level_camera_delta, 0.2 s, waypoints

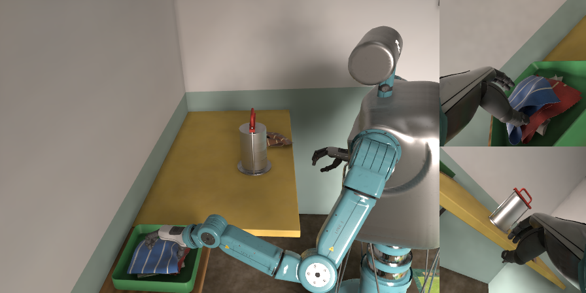R 349 841 1289, -62 75 24, -70 -66 25, 30, tips 15 25 124, 21 69 125, 4 70 125. L -230 799 813, -39 91 14, 86 41 -31, 74, tips 15 -2 125, 21 -92 126, 4 -92 125. Base. Camera 865, -4 48 87, 100 8 0

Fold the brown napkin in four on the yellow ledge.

R500500500500500500501t500500500i500499500m500500500 L502500487500500500501t500500500i500500500m500500500 B500500500
